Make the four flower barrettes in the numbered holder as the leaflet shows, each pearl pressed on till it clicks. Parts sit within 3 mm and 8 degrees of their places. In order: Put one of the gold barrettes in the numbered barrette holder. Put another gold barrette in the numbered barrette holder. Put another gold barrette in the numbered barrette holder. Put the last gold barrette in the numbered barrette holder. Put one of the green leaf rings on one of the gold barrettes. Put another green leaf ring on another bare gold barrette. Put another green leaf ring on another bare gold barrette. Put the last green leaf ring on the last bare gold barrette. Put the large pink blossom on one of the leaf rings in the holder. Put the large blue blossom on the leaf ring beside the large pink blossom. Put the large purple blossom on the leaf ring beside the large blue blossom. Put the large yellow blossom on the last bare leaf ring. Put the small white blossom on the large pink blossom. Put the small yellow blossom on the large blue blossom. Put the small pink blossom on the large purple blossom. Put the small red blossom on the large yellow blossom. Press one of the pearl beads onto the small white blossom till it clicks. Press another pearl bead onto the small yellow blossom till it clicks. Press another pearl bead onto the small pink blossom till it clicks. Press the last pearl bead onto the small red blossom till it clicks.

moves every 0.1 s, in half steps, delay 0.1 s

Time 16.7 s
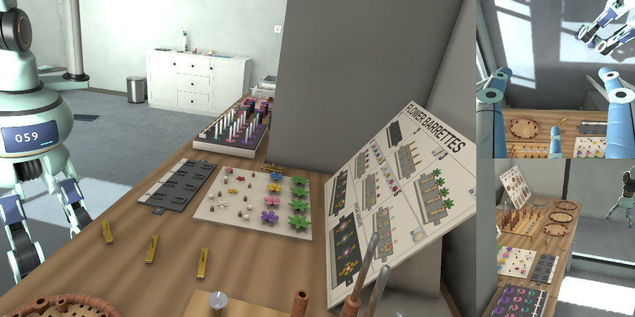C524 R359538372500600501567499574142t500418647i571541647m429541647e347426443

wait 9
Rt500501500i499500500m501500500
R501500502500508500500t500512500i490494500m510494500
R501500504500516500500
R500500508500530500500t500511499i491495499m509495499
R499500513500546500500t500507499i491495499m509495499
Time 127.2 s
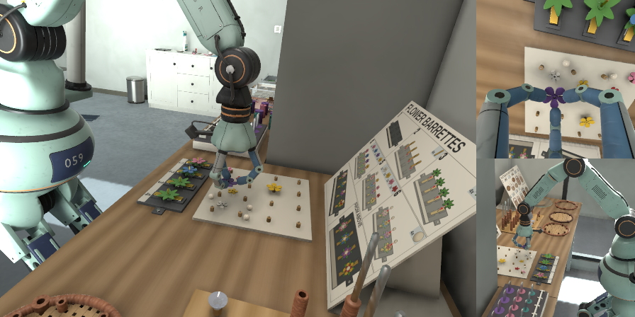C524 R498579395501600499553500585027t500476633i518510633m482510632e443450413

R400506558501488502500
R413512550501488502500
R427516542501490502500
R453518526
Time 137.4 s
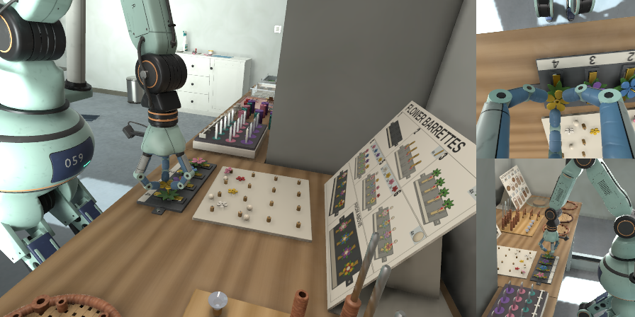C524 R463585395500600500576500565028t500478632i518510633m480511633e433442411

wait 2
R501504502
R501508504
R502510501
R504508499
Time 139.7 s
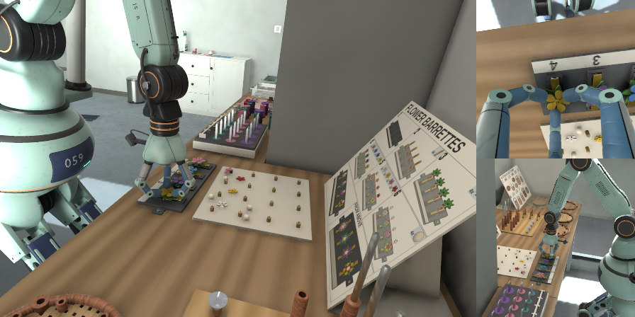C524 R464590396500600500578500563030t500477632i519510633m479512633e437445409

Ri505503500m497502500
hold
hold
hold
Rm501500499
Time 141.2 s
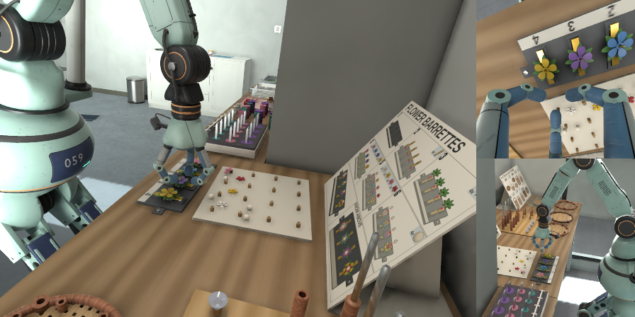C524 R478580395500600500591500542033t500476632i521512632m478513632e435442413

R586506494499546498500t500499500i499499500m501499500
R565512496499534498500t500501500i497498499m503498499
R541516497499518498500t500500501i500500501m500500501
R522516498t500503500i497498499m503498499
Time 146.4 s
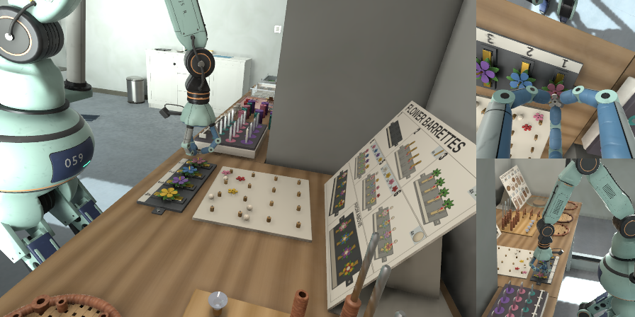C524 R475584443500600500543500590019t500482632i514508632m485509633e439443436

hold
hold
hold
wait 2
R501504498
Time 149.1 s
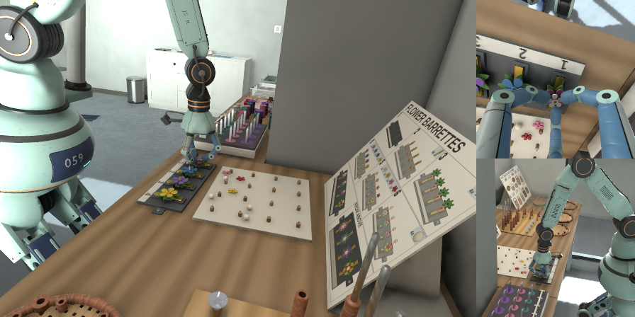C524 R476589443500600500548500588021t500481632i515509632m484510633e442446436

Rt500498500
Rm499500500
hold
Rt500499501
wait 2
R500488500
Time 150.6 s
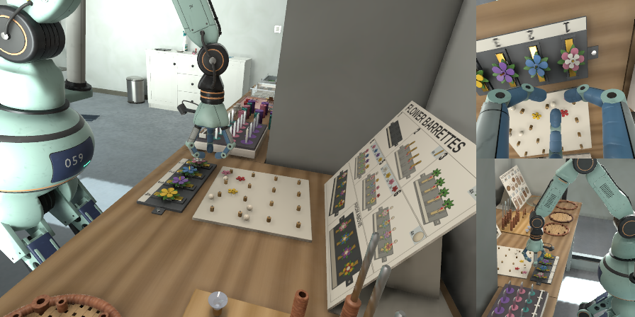C524 R487580428500600500586500551031t500476633i520511632m480512633e440444428

R555502430499582498500
R544506444499568498500
R533510455499552498500
R523516471499528498500
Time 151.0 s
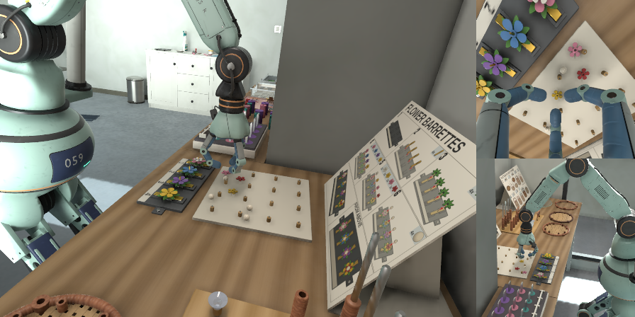C524 R499581413500600500600500493031t500476633i520511632m480512633e445450421

R515518481499510498500
R508514491
R503508497
hold
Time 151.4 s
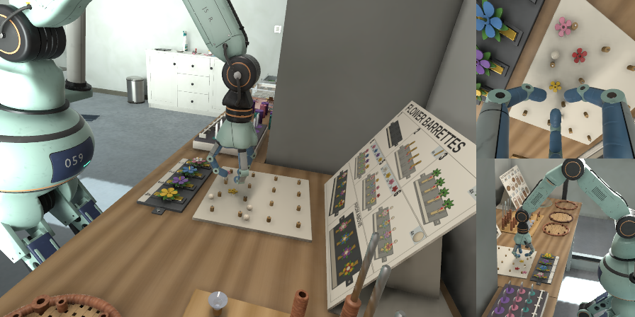C524 R502584408500600500598500480031t500476633i520511632m480512633e448454419

hold
hold
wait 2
R498512499501506502500
R497524497501510502500
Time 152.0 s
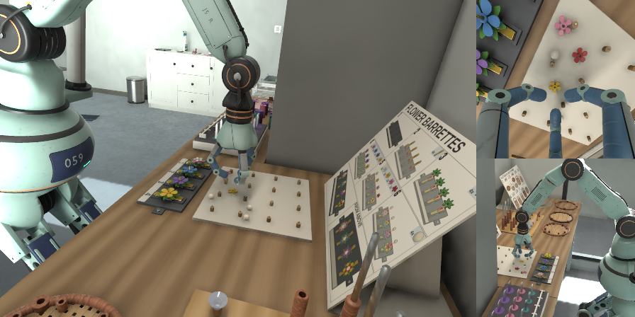C524 R503584408501600500598499480031t500476633i520511632m480512633e448454419

R499532498500508500500
R500534500
R500534500
R500526500
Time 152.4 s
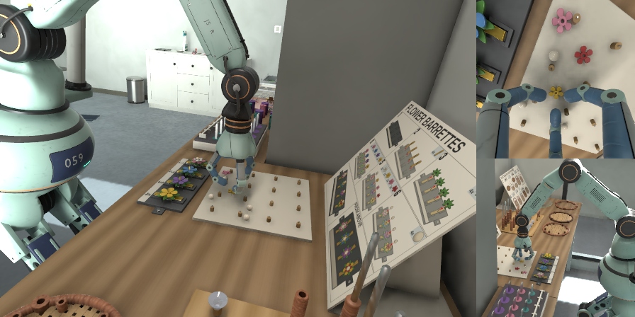C524 R502591408500600500597500475031t500476633i520511632m480512633e451458418

R500516500
hold
hold
Rt500505500i496498501m505498500
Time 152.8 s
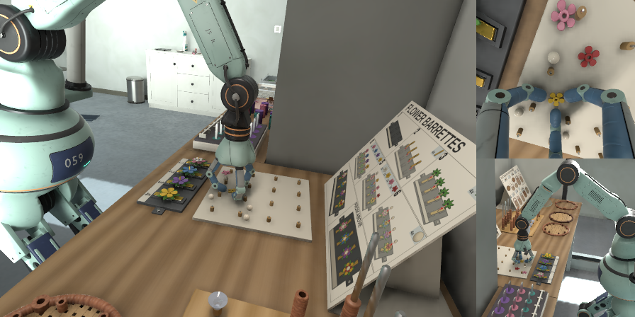C524 R502594408500600500597500475031t500476633i520511632m480512633e452461418

hold
Rt500505500i496498500m505497500
Rt500504500i495497500m504497500
Rm504497500
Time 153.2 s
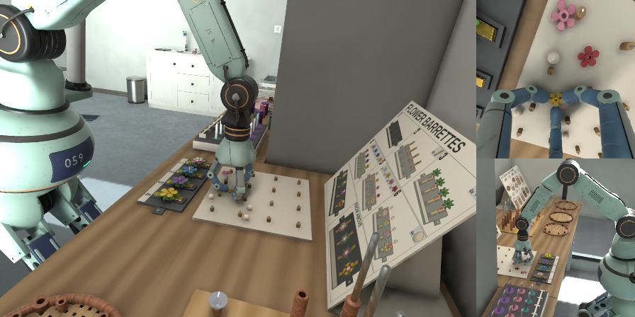C524 R502594408500600500597500475021t500481633i516510633m485509633e452461418

Rt500499500i500499500m501500500
Rt500501498i497498497m503498497
Rt500502497i496497496m504498496
Rt500503498
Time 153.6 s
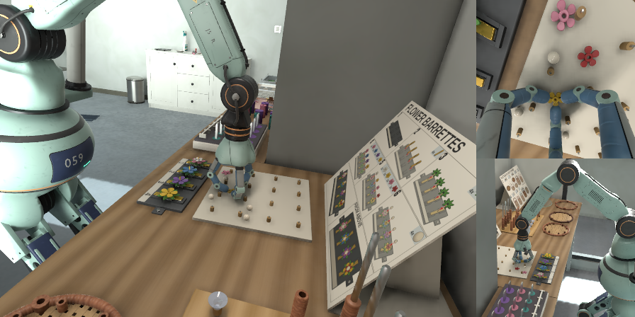C524 R502594408500600500597500475018t500482632i515509632m486508632e452461418

Rt500504499i496497498m503498499
hold
hold
R500490500
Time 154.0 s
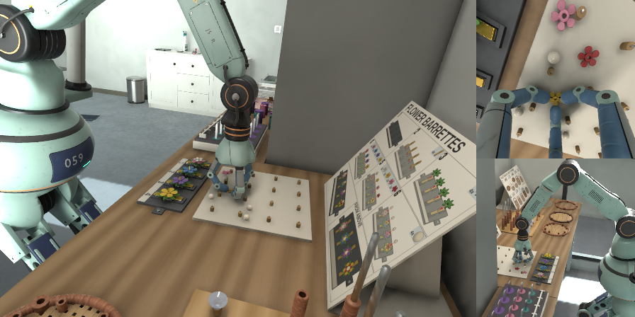C524 R502594408500600500597500475018t500482632i515509632m487508632e452461418

R500478500
R500460500
R494448502500498500500
R482450511498488501500
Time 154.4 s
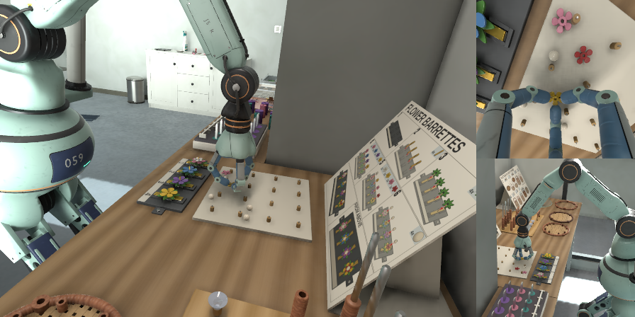C524 R502588408500600500597500475017t500482633i514509633m487508632e450457418

R465464523498474501500
R440480538501456502500t500503498i496496497
R421494550501442502500
R416500554500436500500
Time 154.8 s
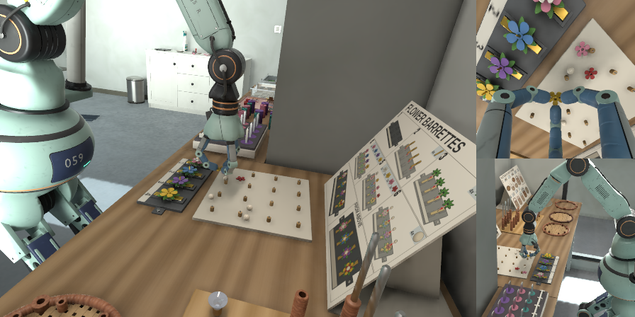C524 R492581414500600500600500500017t500482633i514509633m487508632e443448421

R419500552500436500500
R433504542501446502500
R449510533501460502500
R467516522501478502500
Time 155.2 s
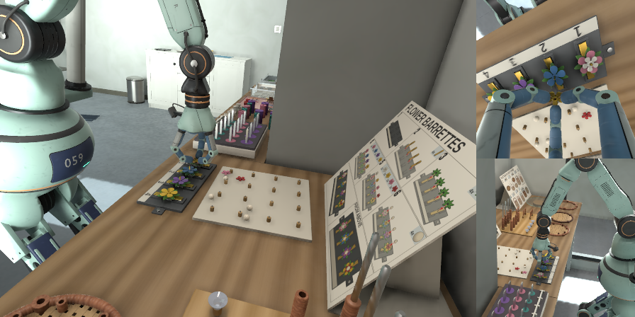C524 R476582424501600500591499542017t500482633i515509633m487507632e437441426

R481518512
R491514505
hold
R500502500
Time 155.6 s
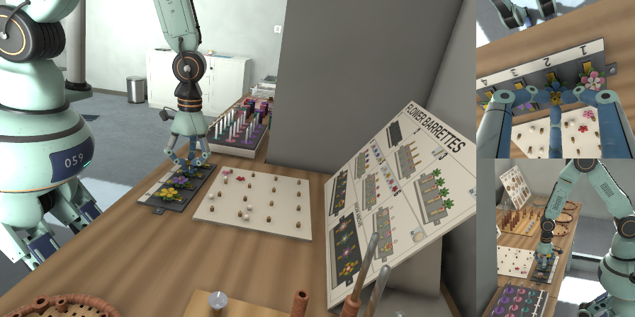C524 R472585427500600500588500548017t500482633i515509633m487507632e438442427

hold
Ri496495497
hold
hold
R502504501
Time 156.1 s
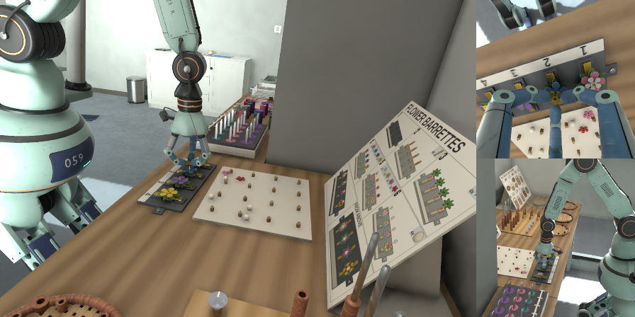C524 R472585427500600500588500547017t500482633i515508633m487507632e438442427

R504508501
R506510498
R503508497t500504497m501499499
R501508498
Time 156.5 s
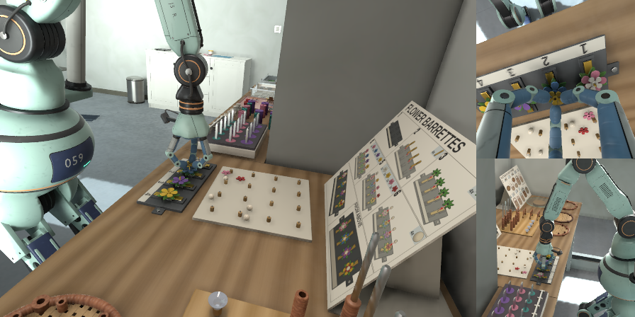C524 R473587427500600500588500547017t500482633i515508633m487507632e439443427

R500506500
hold
R498502501
hold
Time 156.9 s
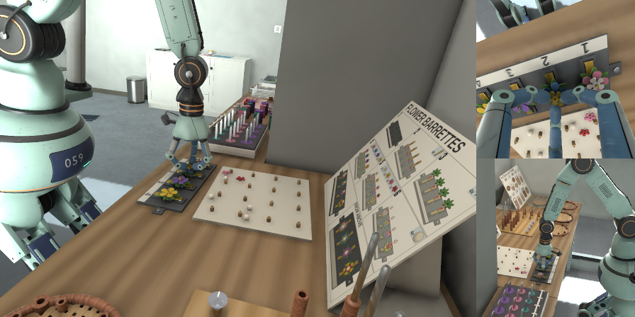C524 R473588427500600500588500547017t500482632i515508633m487507632e440444427

R500500500
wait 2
R500502500500498500500
R500504500500496500500
R500504500500496500500
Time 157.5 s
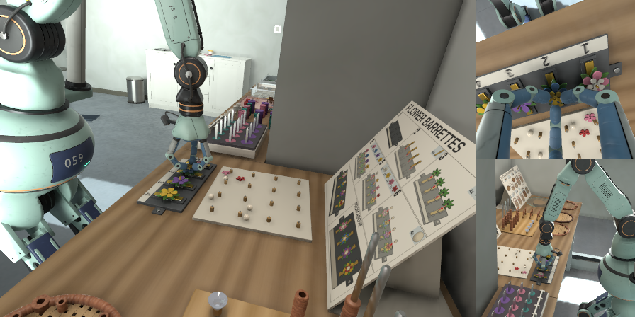C524 R473588427500600500588500548017t500482632i515508633m487507632e440444427

R500504500500496500500
R500504500
Rt500503498i497496497m500499500
Rt500501499i499499499
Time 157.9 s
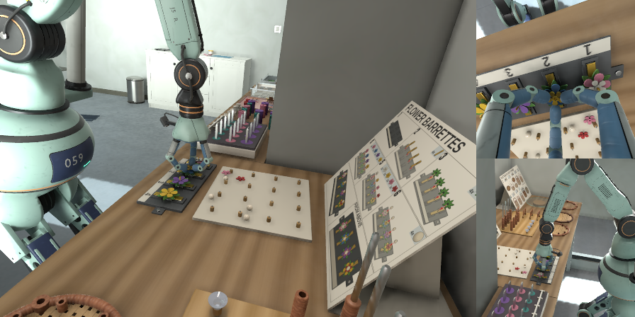C524 R473589427500600500586500550017t500482632i515508633m487507632e441445427

Rt500499500i501501500m499501500
Rt500497500i503502500m497502500
Rt500495500i505503500m495503500
Rt500495500i505503500m494504500
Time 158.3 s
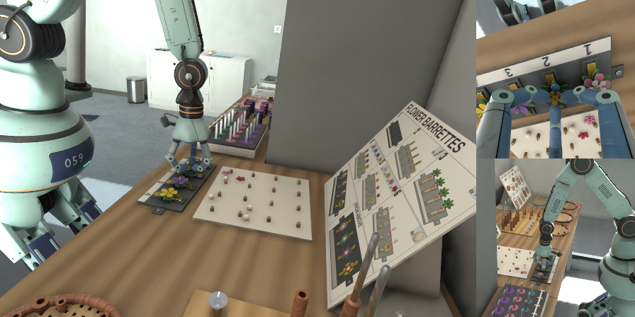C524 R473589427500600500586500550020t500481632i515509633m486508632e441445427

Rt500497500
Rt500499500i502501500
Rm499501501
hold
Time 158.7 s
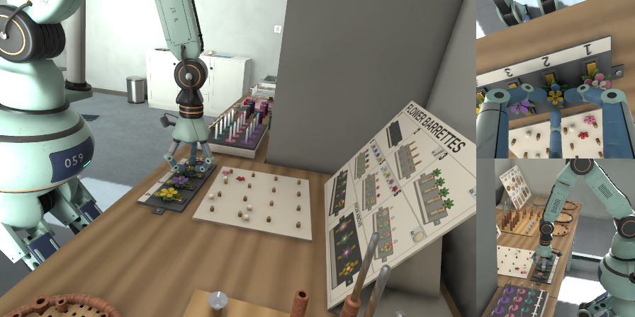C524 R473589427500600500586500550031t500476632i520512633m480512632e441445427

hold
R500488500
R502476501
R518462505500496500500
R541456511500490500500t500499500i502501500m498501500
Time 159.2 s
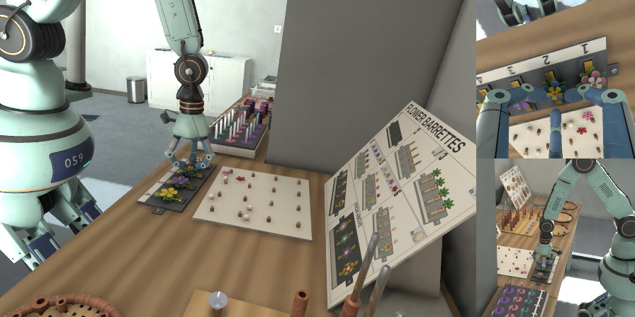C524 R474585427500600500586500550031t500476633i520512633m480512633e439443427

R573470521500482500500
R596492528500476500500
R596506528500476500500t500499500
R580510525500480500500
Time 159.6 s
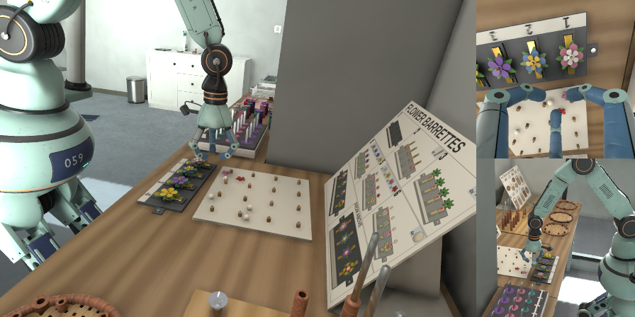C524 R490580431500600500578500562034t500475632i522513633m478513633e440444430

R550516515500488500500
R527518507
R511514503
R502506501499500498500
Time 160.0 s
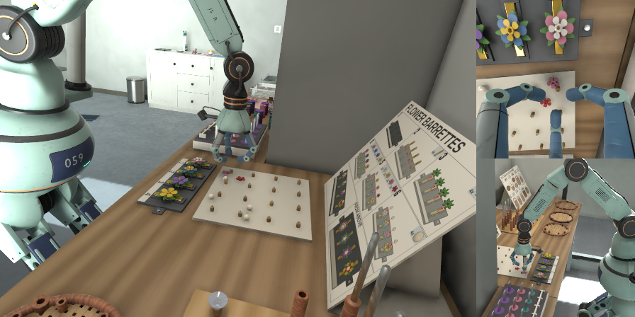C524 R500584434499600500573501568035t500475632i522513633m478513633e447451432

hold
hold
hold
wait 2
R498506499500494500500
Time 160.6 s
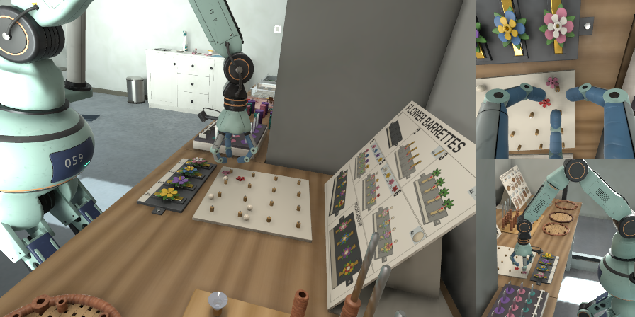C524 R500584434500600500573500568035t500475632i522513633m478513633e448452432

R493510498500486500500
R491516496500480500500
R491520496500478500500
R493528498500486500500
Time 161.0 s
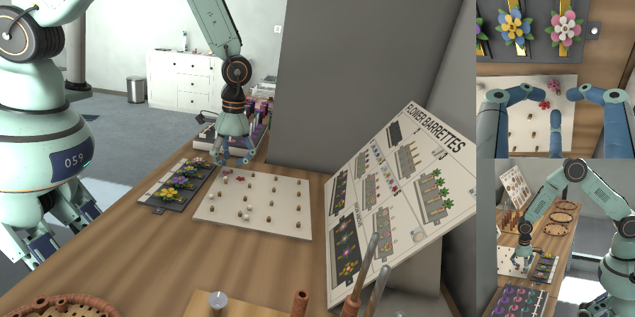C524 R499586434500600500567500574035t500475632i522513633m478513633e448453431

R496534499500494500500
R498532501
R500524500
hold
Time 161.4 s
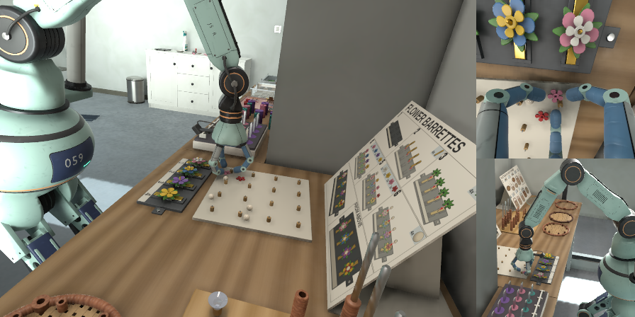C524 R498593434500600500562500579035t500475632i522513633m478513633e451456431

R500504500
Rt500505500i496498500m504497500
hold
hold
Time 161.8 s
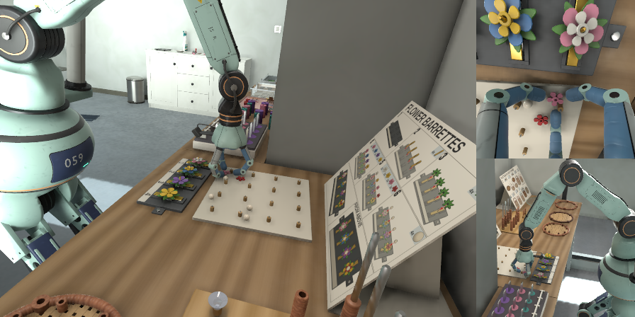C524 R498594434500600500562500579034t500475632i522513632m479512633e452457431

Rt500503500i496498500m504498500
Rt500503500i496498500m504498500
Ri496498500m504498500
Rt500503500i496498500m500501500
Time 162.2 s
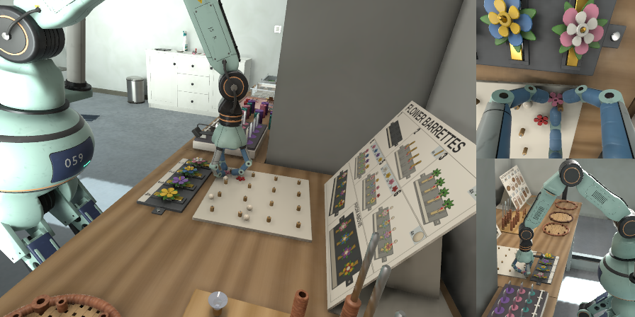C524 R498594434500600500562500579023t500481632i517510632m483509633e452457431

Rt500499500i500499500m501500500
Rt500501499i497498498m504498498
Rt500502498i497497497m506497497
Ri496497498
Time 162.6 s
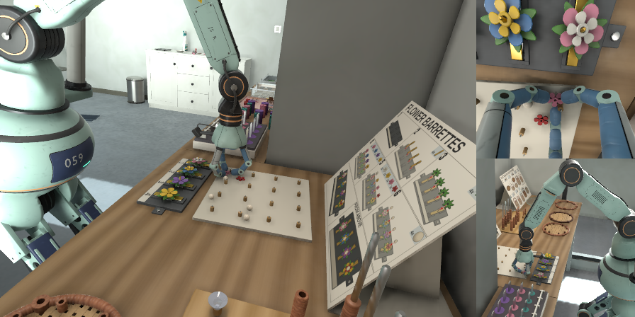C524 R498594434500600500562500579021t500481632i515509632m484509633e452457431

hold
hold
R500488500
R500472500
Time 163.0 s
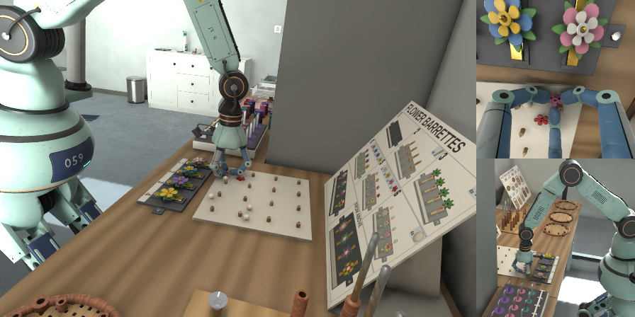C524 R498594434500600500562500579019t500482632i515509632m485507632e452457431

R497452497
R490442493500502500500
R466452475500506500500i496497497m503499499
R440472453500512500500
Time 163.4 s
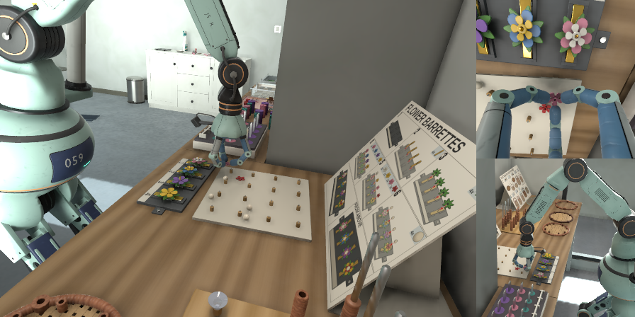C524 R497585433500600500562500578018t500482632i515509632m486508632e447451431

R418488434500518500500
R408496427501520502500
R412502432501520502500
R426508445498516501500
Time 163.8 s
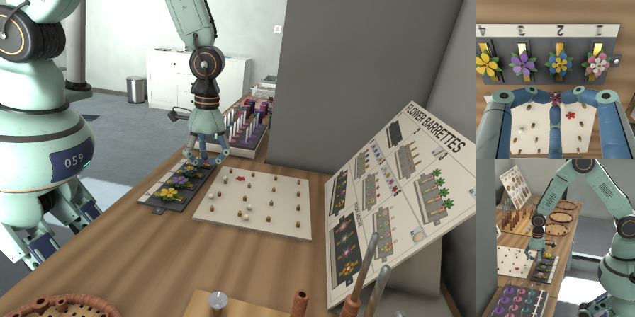C524 R481581420500600500571499571018t500482632i515509632m486508632e438443424

R452516464498510501500
R475518478
R491514490i497496497
R497508497
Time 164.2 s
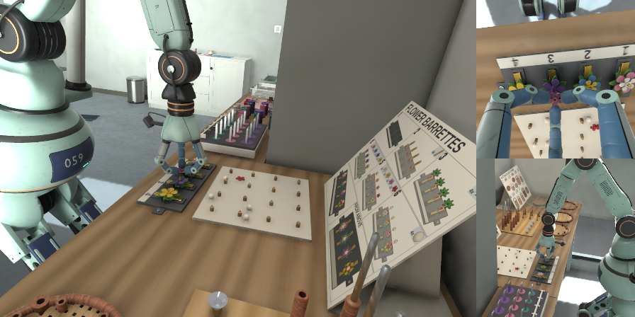C524 R469584412501600500576499564018t500482632i515509632m486508632e435441419

hold
Rt500503499m502499499
hold
hold
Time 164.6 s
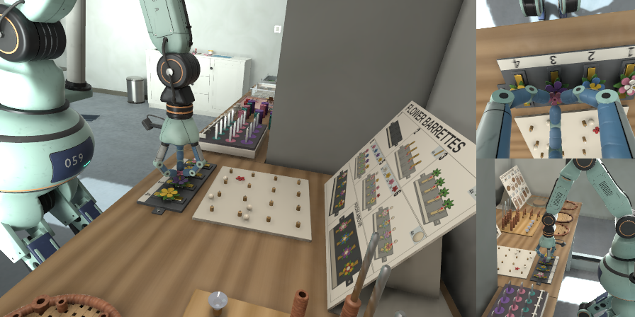C524 R469585411500600500576500564018t500482632i515508632m486507632e436442419

hold
R499504502
R501508504
R503510503
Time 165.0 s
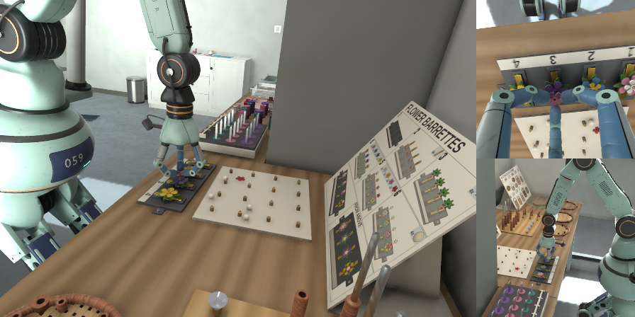C524 R469585411500600500576500564018t500482632i515508632m486507632e436442419

R504508499
R502508499
R500506500
R500504500
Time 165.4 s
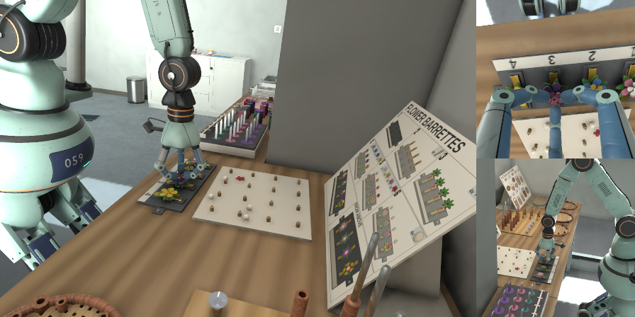C524 R469587412500600500576500564018t500482632i515508632m486507632e438444419

hold
hold
hold
R500500500500504500500
R500500500500508500500t500503498m501499500
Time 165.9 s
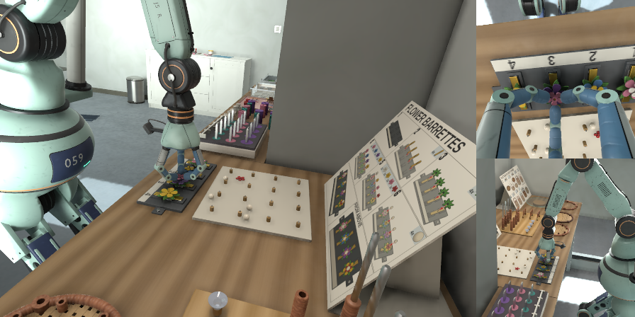C524 R469588412500600500576500564018t500482632i515508632m486507632e438444419

R500502500500514500500
R500504500500520500500
R500504500500516500500
R500504500500510500500
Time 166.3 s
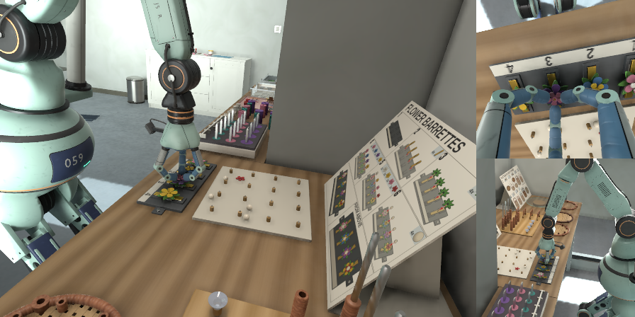C524 R469588412500600500583500556018t500482632i515508632m486507632e439444419

hold
Rm500499499
Rt500501499i499499499m500499500
Rt500499500i501501500m499501500
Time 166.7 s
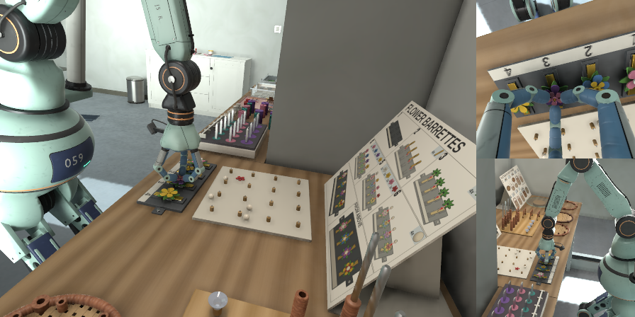C524 R469589412500600500585500553018t500482632i515508632m486507632e439445419

Rt500497500i503502500m497502500
Rt500494500i505503500m495503500
Rt500496500m494503500
Rm496503500
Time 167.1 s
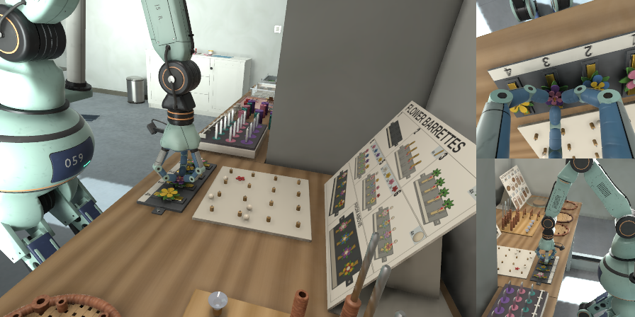C524 R469589412500600500585500553024t500479632i517510632m484509632e439445419

hold
hold
hold
hold
R500488500
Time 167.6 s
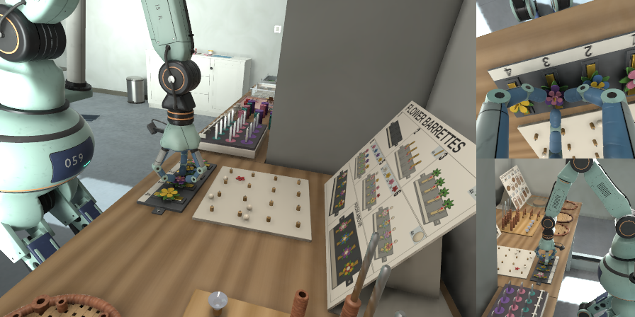C524 R469589412500600500585500553031t500476632i520511632m480511632e439445419

R504474501500498500500
R518462505500488500500
R539458514500476500500
R572472527500456500500
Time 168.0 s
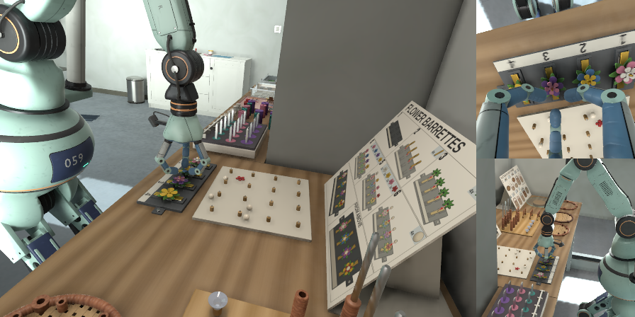C524 R472582412500600500582500558031t500476632i520511632m480511632e436442420

R600490538501438502500
R612500541501430502500
R607502540500430500500
R591506534499438498500
